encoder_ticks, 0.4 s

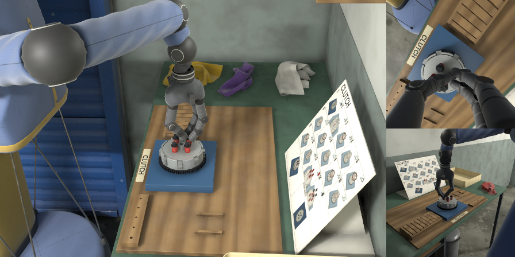R joints 115 30 -107 116 -77 17 133, 666 -82 926, 1 1 -100, 75 67 1, 0, tips 0 -10 176, 15 8 178, -15 9 178. Torso joints 553. Base. Camera 1049 -1318 1805, -23 80 -56, 96 26 -3
3357,2391,836,3373,1172,2241,3566,0,0,-10,176,15,8,178,-15,9,178,553,0,0,2048

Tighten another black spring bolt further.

3384,2383,808,3374,1197,2257,3757,12,0,-19,177,15,17,178,-15,17,179,553,0,0,2048
